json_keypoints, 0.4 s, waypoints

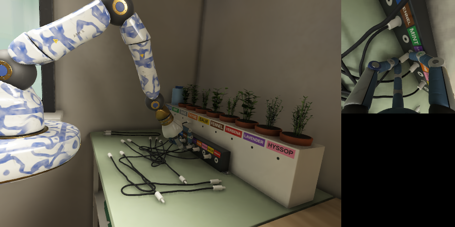R 639 27 39, 62 7 -78, 47 -83 30, 20, tips 0 -8 146, 31 18 146, -10 5 146. Base. Camera 214 -677 321, 44 88 -17, 90 -43 8
{"arm": {"points": [564.8, 18.3, 132.6, 629.5, 43.7, 32.8, 648.5, 10.5, 44.7], "thumb": [0.0, -7.8, 146.2], "index": [30.6, 18.1, 146.3], "middle": [-9.6, 4.7, 146.4]}, "base": [0.0, 0.0, 0.000]}

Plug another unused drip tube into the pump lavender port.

{"arm": {"points": [557.7, 19.3, 123.2, 638.9, 37.2, 35.8, 649.1, 16.1, 44.5], "thumb": [0.0, -4.6, 144.7], "index": [30.7, 18.2, 146.2], "middle": [-2.9, 1.7, 143.4]}, "base": [0.0, -0.1, 0.000]}
